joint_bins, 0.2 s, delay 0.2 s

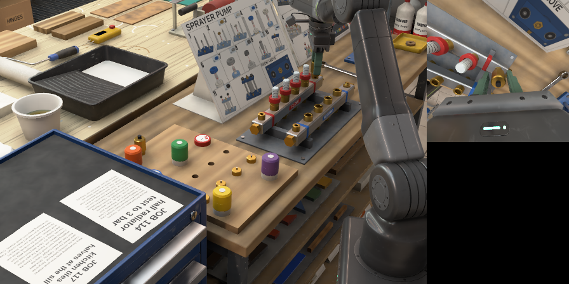R joints 64 53 46 0 82 103, 292 -623 101, 0 0 -100, 22 -98 -1, 39. Torso joints 408. Base. Camera 230 1045 846, 19 -83 -53, -97 -22 0

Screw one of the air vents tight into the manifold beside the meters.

128 128 128 128 128 37 90 128 128 128 128
